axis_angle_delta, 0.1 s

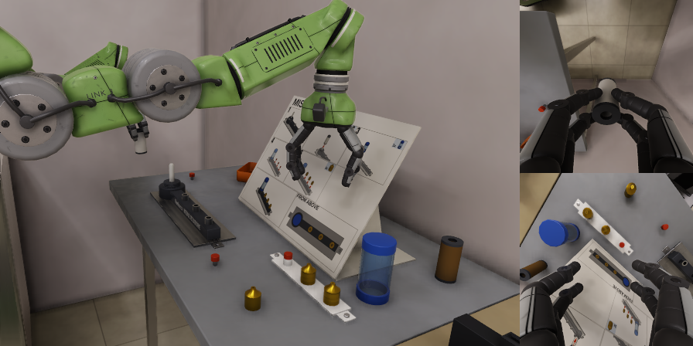R 599 -331 191, -1 0 -100, -50 87 0, 74, tips 18 -45 146, 18 45 147, -18 45 147, -18 -45 147. L 629 470 110, 23 -6 -97, 24 97 0, 11, tips 19 14 145, 18 -13 145, -18 -13 145, -18 13 145. Base. Camera 19 -802 418, 64 71 -30, 75 -66 4

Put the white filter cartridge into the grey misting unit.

right position: 0.0 0.0 0.0; thumb: 0.0 0.0 0.0; index: 0.0 0.0 0.0; middle: 0.0 0.0 0.0; ring: 0.0 -0.1 0.0
left position: -1.0 -5.5 1.3; rotation: -0.05 0.11 -0.99 2.6; gripper: 0.0; thumb: -0.1 -1.0 -0.4; index: 0.0 1.6 -0.7; middle: 0.0 1.6 -0.8; ring: 0.0 -1.6 -0.7
base: 0.0 0.0 0.0
